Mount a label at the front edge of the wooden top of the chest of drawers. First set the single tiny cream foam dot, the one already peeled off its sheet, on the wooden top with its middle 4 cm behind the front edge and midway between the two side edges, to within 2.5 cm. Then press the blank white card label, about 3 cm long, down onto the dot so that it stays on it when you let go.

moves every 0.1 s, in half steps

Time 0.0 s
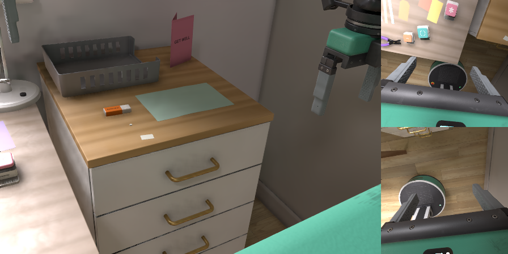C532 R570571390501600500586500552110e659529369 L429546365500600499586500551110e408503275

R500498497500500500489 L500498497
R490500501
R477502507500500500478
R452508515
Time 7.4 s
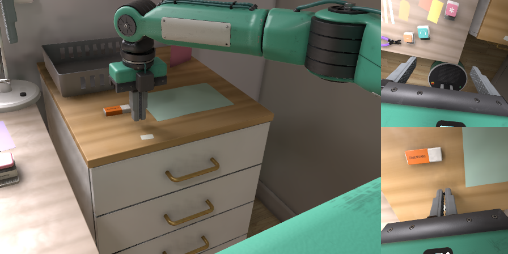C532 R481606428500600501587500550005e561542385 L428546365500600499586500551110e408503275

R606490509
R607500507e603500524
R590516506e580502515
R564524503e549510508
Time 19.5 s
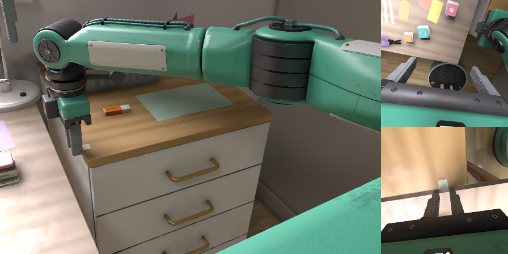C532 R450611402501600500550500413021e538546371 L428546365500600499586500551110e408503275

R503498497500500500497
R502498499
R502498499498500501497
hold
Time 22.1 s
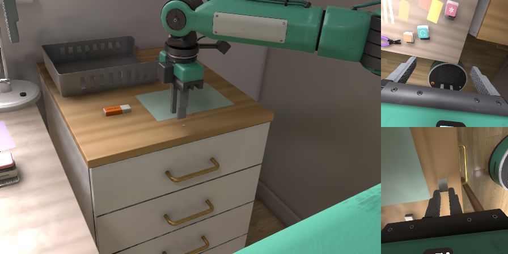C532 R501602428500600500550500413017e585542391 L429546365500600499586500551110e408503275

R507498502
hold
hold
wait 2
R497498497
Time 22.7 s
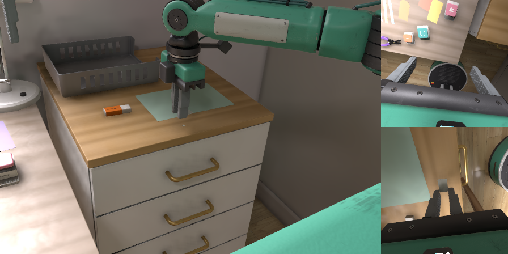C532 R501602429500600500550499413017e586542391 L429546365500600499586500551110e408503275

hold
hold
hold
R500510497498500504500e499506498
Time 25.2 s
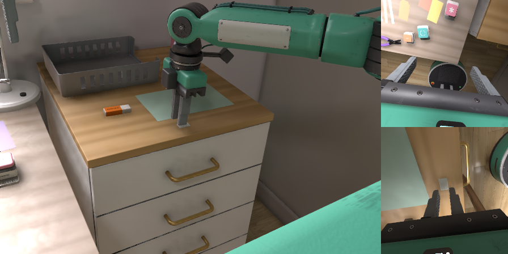C532 R501606429497600498549500413020e587544391 L429546365500600499586500551110e408503275

R514500507
R512506505502500499497
R508510503
R506512500500500500497
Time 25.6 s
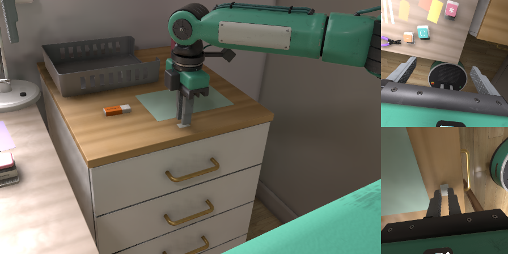C532 R504608430500600500549500413014e587544391 L429546365500600499586500551110e408503275

R502512499
R502510499500500500497
R500506497
R500504497500498500497
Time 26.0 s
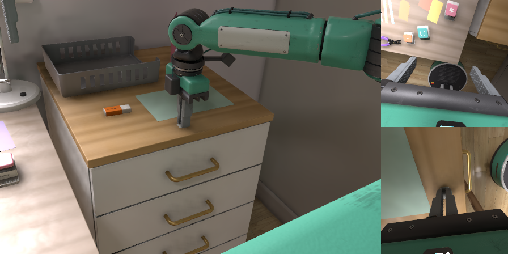C532 R504610431500600500549500413006e587545390 L428546365500600499586500551110e408503275

R500504497
R502504499500500500500
hold
hold
hold
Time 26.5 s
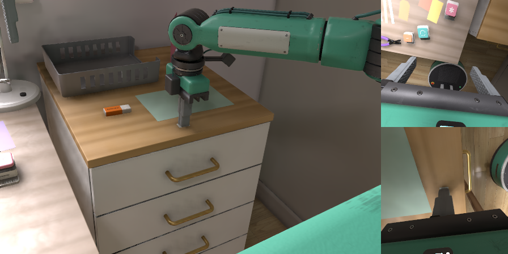C532 R504610431500600500550500413000e587545390 L429546365500600499586500551110e408503275

hold
R500504497
hold
R500500497
R500498497
R500494497
R500488497
R502474499
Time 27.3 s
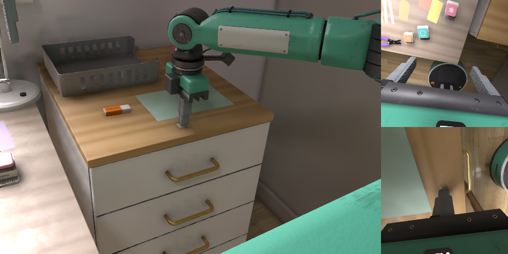C532 R504609431500600499550499413000e587545390 L428546365500600499586500551110e408503275

R502458496500500500522
R505440490e503470503
R509430486500500500540
R513428481500500500540
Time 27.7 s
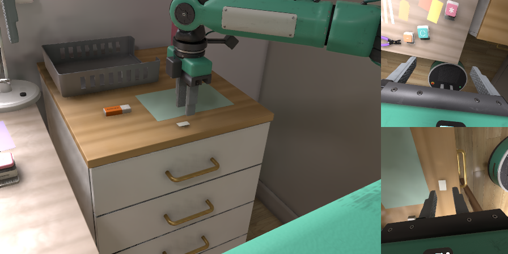C532 R504598429500600500550500413040e589539391 L428546365500600499586500551110e408503275

R514440477500500500540
R513456478500500500527
R508470485
R503486492
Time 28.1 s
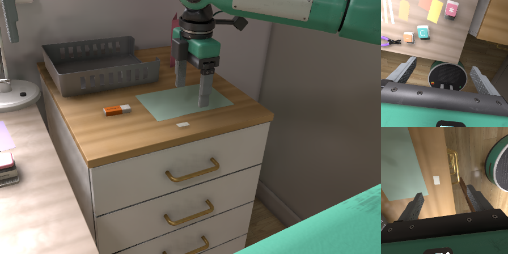C532 R507588425500600500550500413088e593535392 L429546365500600499586500551110e408503275

hold
hold
hold
hold
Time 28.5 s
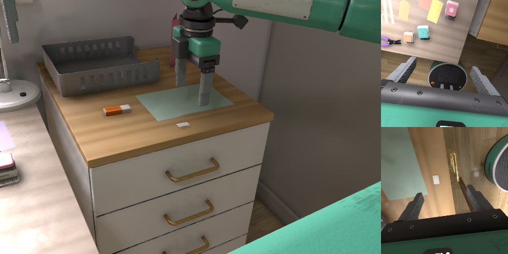C532 R507588425500600500550500413088e593535392 L429546365500600499586500551110e408503275

hold
hold
hold
hold
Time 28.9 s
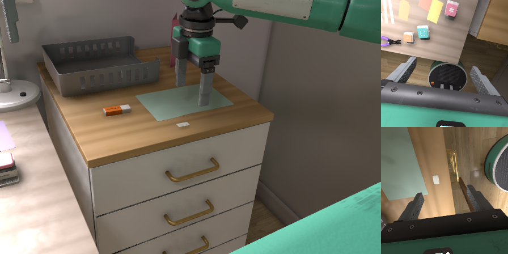C532 R507588425500600500550500413088e593535392 L429546365500600499586500551110e408503275

done
